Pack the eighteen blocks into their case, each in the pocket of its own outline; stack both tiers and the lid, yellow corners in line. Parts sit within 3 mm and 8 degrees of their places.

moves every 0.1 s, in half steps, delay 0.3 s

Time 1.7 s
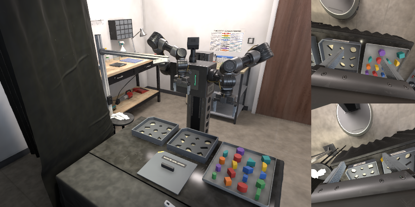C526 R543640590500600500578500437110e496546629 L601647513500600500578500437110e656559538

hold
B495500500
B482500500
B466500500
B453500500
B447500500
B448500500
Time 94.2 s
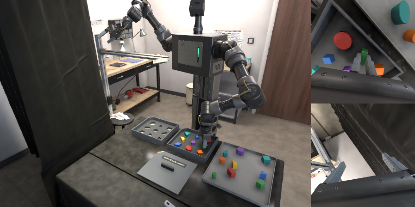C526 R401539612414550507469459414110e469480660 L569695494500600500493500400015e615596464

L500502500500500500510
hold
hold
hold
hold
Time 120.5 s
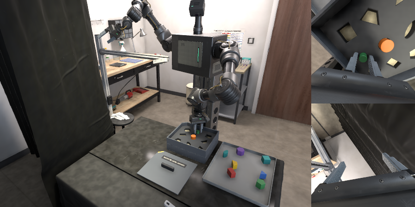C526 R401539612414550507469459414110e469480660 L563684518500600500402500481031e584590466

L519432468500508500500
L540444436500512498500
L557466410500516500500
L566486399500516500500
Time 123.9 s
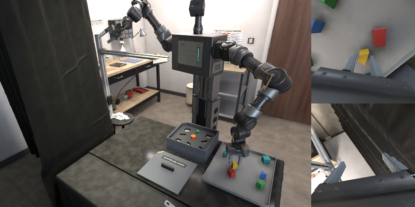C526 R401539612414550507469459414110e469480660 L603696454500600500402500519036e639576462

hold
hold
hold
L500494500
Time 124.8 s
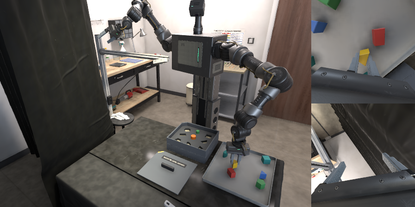C526 R401539612414550507469459414110e469480660 L603692454500600500402500519023e640575462

L479434526500540500500
L467446535502542498500
L462454544502542498500
L457466551500540500500e469486487
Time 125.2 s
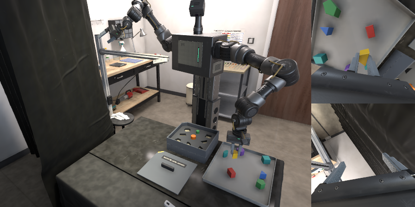C526 R402539612414550507469459414110e469480660 L601677456499600499407500536023e647567463

L453474555500540500500e460490484
L451482557500542500500
L450486559502542500500
L451492557500542500500
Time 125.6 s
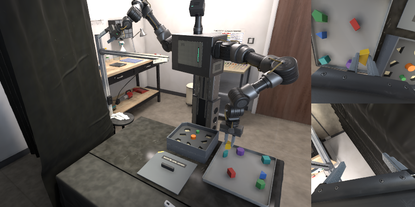C526 R401539612414550507469459414110e469480660 L594668465500600499421500561023e645564462

L451496557500540500500
L451498557500540500500
L450500559502540500500
L452506559502540500500
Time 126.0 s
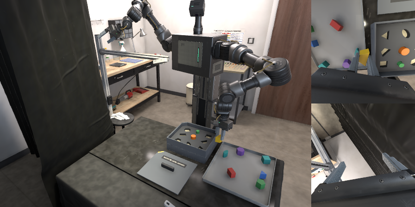C526 R401539612414550507469459414110e469481660 L584666476500600499442500581023e634565458

L453514557500540500500e413516495
L460528546500534500500
L471540533500524500500
L486546518
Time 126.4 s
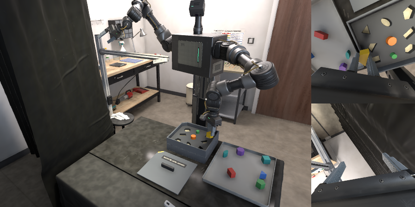C526 R401539612414550507469459414110e469480660 L574667488500600500467500594023e619567456

L497540506500504502500
L502528500
L502518500
L500508500
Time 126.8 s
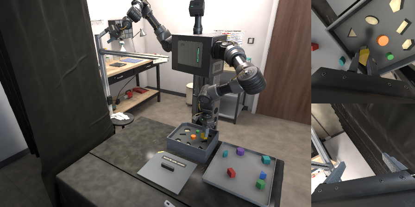C526 R401540612414550507469459414110e469481661 L569674494500600500480500598023e607573457

hold
L500500500
hold
hold
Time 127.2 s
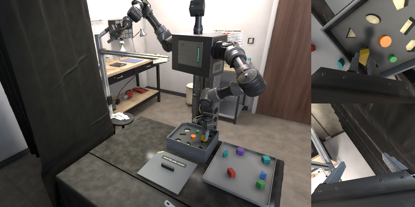C526 R402539612414550507469459414110e469481661 L569678494500600500481500598023e607576457

L500508500
L498516500
L498520500
L498520498
L500520500
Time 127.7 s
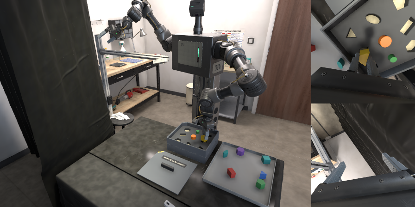C526 R402539612414550507469459414110e469481661 L569678494500600500481500598023e607577457

L500520500
L500514500
L500506500
hold
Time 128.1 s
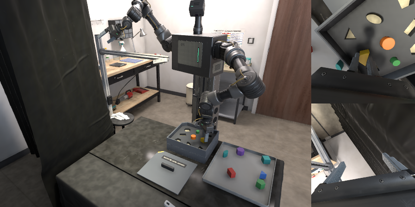C526 R401539612414550507469459414110e469481661 L569683494500600500481500598023e607579458

hold
L500502500500500500510
hold
hold
hold
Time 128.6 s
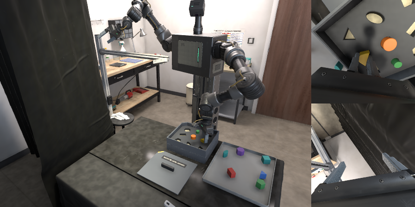C526 R401539612414550507469459414110e469481660 L569684494500600500481500598023e607580458

L500482500
L500454500
L508434483
L522434454
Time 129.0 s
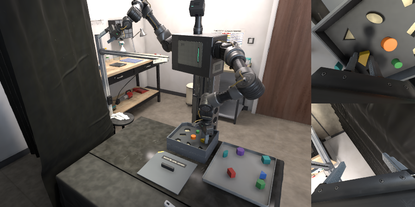C526 R401539612414550507469459414110e469481660 L569684494500600500481500598033e607581458

L537452424e576442492
L545474405e586454499
L548494397500502500500
L552502392
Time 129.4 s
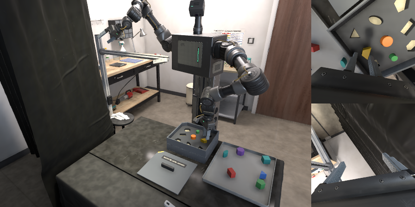C526 R401540612414550507469459414110e469480660 L571674490500600500481500598033e612573457

L550504393500502500519
L548508393
L548518395
L546532401
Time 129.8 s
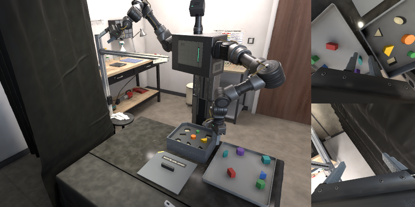C526 R402539612414550507469459414110e469480661 L580671470500600500482500598033e628566457

L540548414
L530562437e480524498
L516560462e474526497
L506550483e478524498
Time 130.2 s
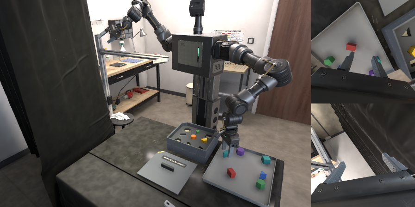C526 R401539612414550507469459414110e469480661 L589674449500600501482499598052e636566459

L502536496
L500522500
L502512502
L500506500
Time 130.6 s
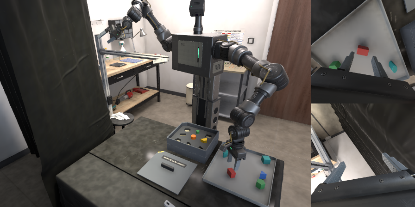C526 R401540612414550507469459414110e469480660 L593686440500600501482499598052e632571459

hold
hold
hold
L500518502
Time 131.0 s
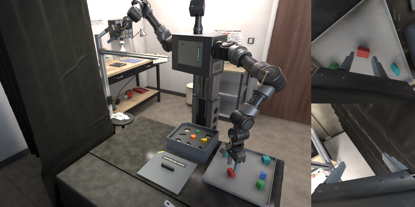C526 R402539612414550507469459414110e469480660 L594689440500600500482500598052e630573459

L498534502
L498538500
L498526498
hold
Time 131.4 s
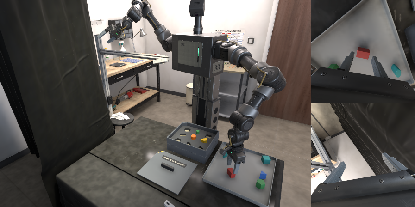C526 R401539612414550507469459414110e469480660 L593691440500600500482500598052e630574459

hold
hold
L502500500500500500460
L502500500500500500460
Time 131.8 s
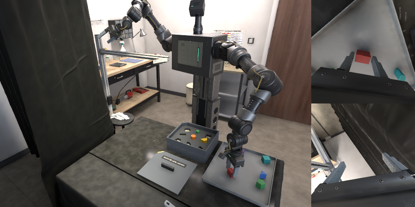C526 R401539612414550507469459414110e469480660 L593696440500600500482500598052e627578459

L500500500500500500460
L500500500500500500460
L500500500500500500490
L500500500500500500490
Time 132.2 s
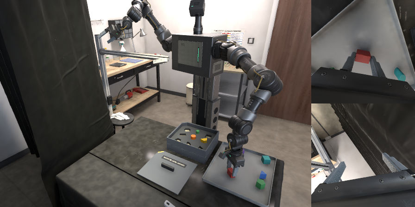C526 R401539612414550507469459414110e469480660 L593696440500600500482500598039e627578459

L500484500500500500490
L500456500
L496424504500494500500
L491402511500480500500
L480400526500468500500
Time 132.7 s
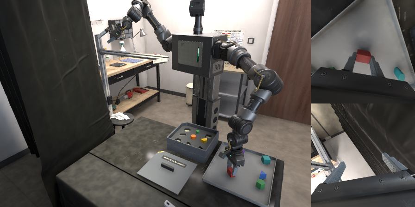C526 R401539612414550507469459414110e469480660 L593694440500600500482500598039e627577459

L466410546502462498500
L452430565502460498500e498470496
L439450578502458498500e477484492
L436470587502458500500e461494490
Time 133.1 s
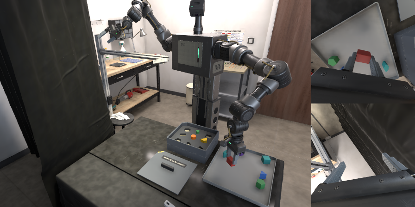C526 R402539612414550507469459414110e469480660 L591676443499600499468500595039e635568459

L433482591500460500500e444502487
L433490591500460500500
L431496591500460500500
L431500591502458500500
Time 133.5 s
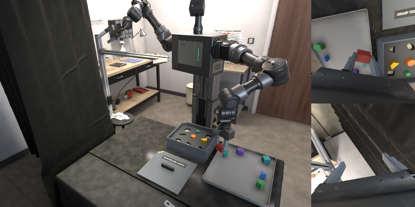C526 R401539612414550507469459414110e469480660 L579667459500600500442500582039e632564458

L433500593502458500500
L433500591502458500500
L431500591500458500500e388516507
L433500591500460500500e383516516
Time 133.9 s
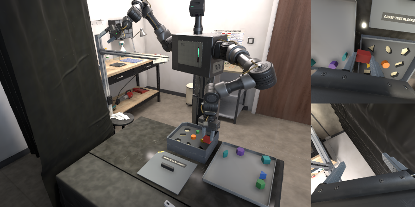C526 R401539612414550507469459414110e469480660 L566666477500600500422500563039e617567456

L433498591500460500500e384514522
L433500593502458500500e377506532
L433504591502458500500e373500541
L439518578500464500500e392512543
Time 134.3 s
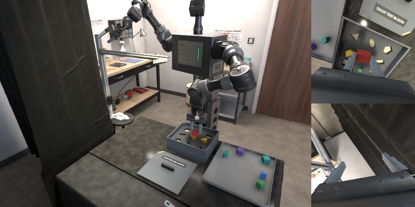C526 R401539612414550507469459414110e469480660 L553666495500600500408500539039e596571457

L454538563500472500500e422534542
L474548539500480500500
L489544515
L498534502
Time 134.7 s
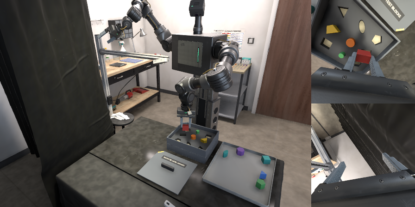C526 R401540612414550507469459414110e469480660 L540668512500600500401500513039e572572465

L500524500
L500514500
hold
hold
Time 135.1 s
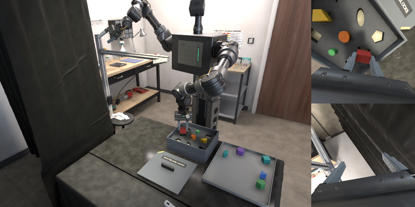C526 R401539612414550507469459414110e469480660 L538677515500600500400500507039e567580469

hold
hold
L500508498
L500514498
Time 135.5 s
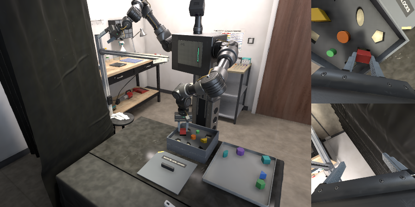C526 R401539612414550507469459414110e469480660 L537678515500600500400500507039e567581470

L500520498
L500518498
L500522500
L502522500
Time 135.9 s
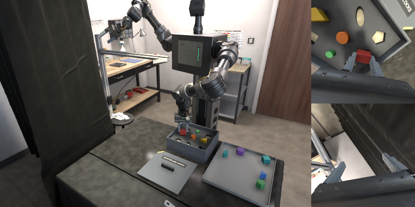C526 R401539612414550507469459414110e469480660 L538680515500600500400500507039e567582470

hold
L500504500
hold
hold
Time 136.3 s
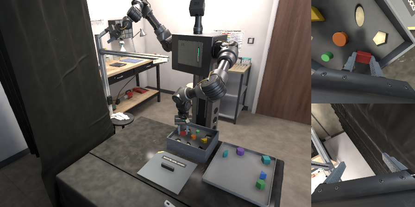C526 R401539612414550507469459414110e469480660 L538684515500600500400500507039e568585471

L500502500500500500510
hold
hold
hold
L500484502
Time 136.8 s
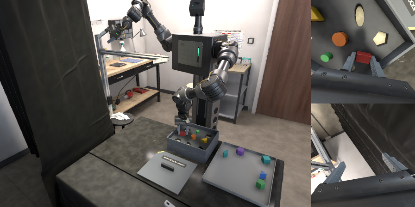C526 R401539612414550507469459414110e469480660 L537684515500600500400500507048e568586471

L500456502
L511436487500504500500
L534434460500510500500
L558450436500514500500e578448452
L573474422500516500500e600460452
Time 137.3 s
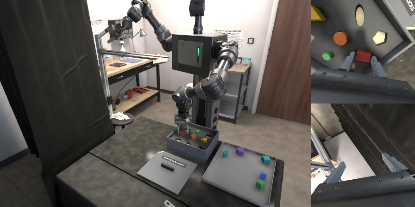C526 R401539612414550507469459414110e469480660 L538681515500600500400500507049e568584470

L578494416500516500500e614474458
L580500414500516498500e621480466
L578500414500514500500e624480476
L576500414500514500500
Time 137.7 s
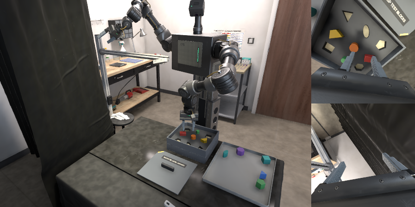C526 R401540612414550507469459414110e469480660 L547671504499600500401500515049e581574462

L578500414500516500500
L578500416500516500500
L580500414500516500500
L578500414500516500500
